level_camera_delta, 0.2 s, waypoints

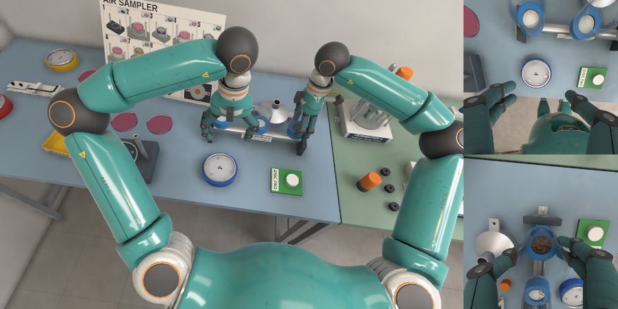R 245 547 444, 0 100 0, 1 0 -100, 50, tips 0 -34 145, 12 34 146, -12 32 147. L 24 471 342, 0 100 0, 100 0 -10, 77, tips 0 48 145, 12 -47 146, -12 -47 146. Base. Camera 658, 6 86 51, 100 -7 0

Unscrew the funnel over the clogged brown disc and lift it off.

R502499501500448499485t500524493i500479495m500480495 L500500500500500500501t500500500i500500500m500500500 B500500500
